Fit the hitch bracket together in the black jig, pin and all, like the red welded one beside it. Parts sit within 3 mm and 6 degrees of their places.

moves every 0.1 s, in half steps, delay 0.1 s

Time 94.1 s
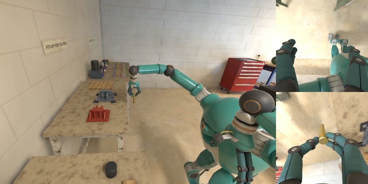C525 R494620496506597523403500524014t500486645i512518646m488516646e561567504 L575597327500600500489500599126t500575645i512426647m488426647e619574278

R500494502482510500500
R498492504476512502500t500528484i500473487
R495492508472516501500
R495494512468518501500
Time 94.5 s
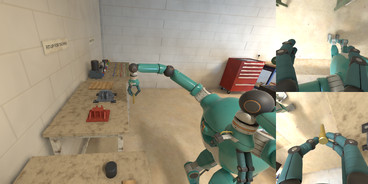C525 R493618497507600504406505533014t500486645i512518646m488516646e562569507 L575597327500600500489500599126t500575645i512426647m488426647e619574278

R495494514468520503500
R493494515470522503500
R491494515472524503500
R488496517471526505500
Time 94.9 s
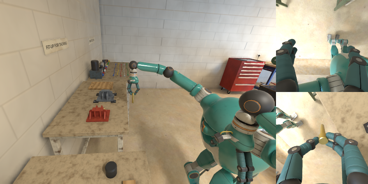C525 R492617499503598480412512546014t500486645i512518646m488516646e563573511 L575597327500600500489500599126t500575645i512426647m488426647e619574278

R486496521473528506500
R484496523475528506500
R484498525477528508500
R481500526479530510500
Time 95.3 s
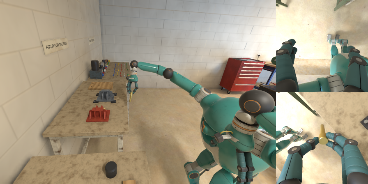C525 R488616504493592462423519561014t500486645i512518646m488516645e565577516 L575597327500600500489500599126t500575645i512426647m488426647e619574278

R481502526481532512500e523504532
R479502528483532512500
R477502530485532515500
R475504530486532517500
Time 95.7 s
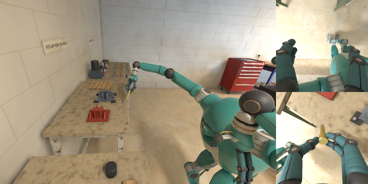C525 R483617510474585454437521575014t500486645i512518646m488516645e570578523 L575597327500600500489500599126t500575645i512426647m488426647e618575278

R477508528490530517500
R477510528492530519500
R475512528494530522500
R475512528494530524500
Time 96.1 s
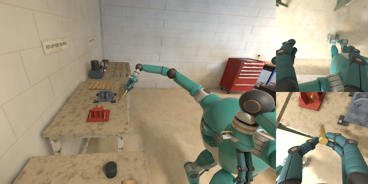C525 R477619516452577457453519586014t500486645i512518646m488516645e578580530 L575597327500600500489500599126t500575645i512426647m488426647e618575278

R475514526496530526500
R475516526498528526500
R476518524499526528500
R476520522501524530500
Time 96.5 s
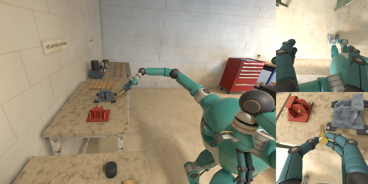C525 R471622521433566467468515594014t500486645i512518646m488516645e584582535 L575597327500600500489500599126t500575645i512426647m488426647e618575278

R478520518501522532500
R478522516501522532500
R478522516503522532500
R479522512503518534500e494494495
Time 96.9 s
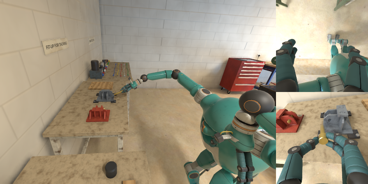C525 R465628526413547483484507599014t500486645i512518646m488516645e589585538 L575597327500600500489500599126t500575645i512426647m488426647e618575278

R483520506503514532500e483482486
R485516507503512528500e477486484
R483522510504510524500e469506485
R475538512504508520500e465528487
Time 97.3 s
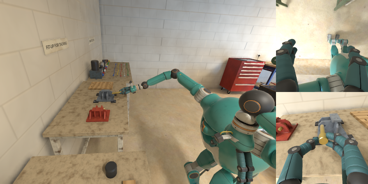C525 R461632528404527492492502600014t500486645i512518646m488516645e584583535 L575597327500600500489500599126t500575645i512426647m488426647e619574278

R473548511503506514500e463542488
R477542506
R486530503
R494512499500500502500
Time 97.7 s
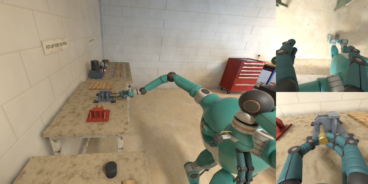C525 R456641529402521495495501600014t500486645i512518646m488516645e577590533 L575597327500600500489500599126t500575645i512426647m488426647e619574278

R498502500
hold
hold
R494498497500500502500
R488498495500500504500
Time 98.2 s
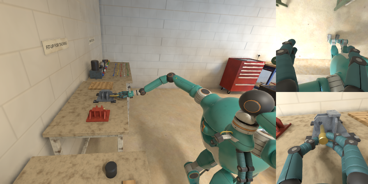C525 R456641529402521495495501600014t500486645i512518646m488516645e577591532 L575597327500600500489500599126t500575645i512426647m488426647e619574278

R485500493499498506500
R487500493499498506500
R492498497
hold
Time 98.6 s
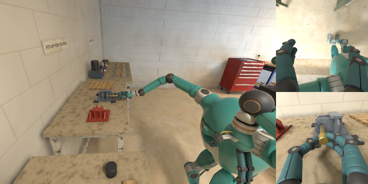C525 R453641528402517494494501600014t500486645i512518646m488516645e574593531 L575597327500600500489500599126t500575645i512426647m488426647e619574278

R500498500
hold
Rt500528485i500473486m500476489
R496498500
R490498499
R488498497
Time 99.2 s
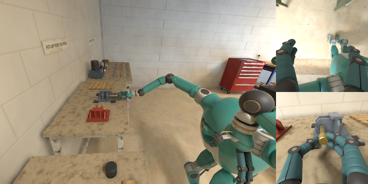C525 R452641528402517494494501600014t500486645i512517646m488516645e573593530 L575597327500600500489500599126t500575645i512426647m488426647e619574278

R490498497
R490498499
R488498499
R488500499
